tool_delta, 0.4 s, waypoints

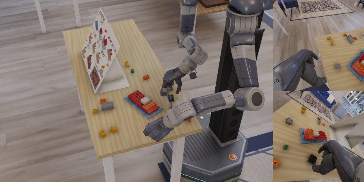R 149 1058 1210, 0 100 0, -100 0 5, 28, tips 15 17 125, 15 77 126, 6 43 74, -10 40 66, -22 39 60. L 59 999 904, 7 82 56, 89 -31 35, 47, tips 15 -4 124, 15 -89 125, 6 -43 74, -10 -40 66, -21 -39 60. Base. Camera 1111, -1 66 75, 100 2 0

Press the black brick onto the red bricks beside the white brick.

R502500523500500500501t500500499i500500500m500500500r500500500l500501498 L500500500501500501500t499500500i501501500m500500500r500500500l500500499 B501500500
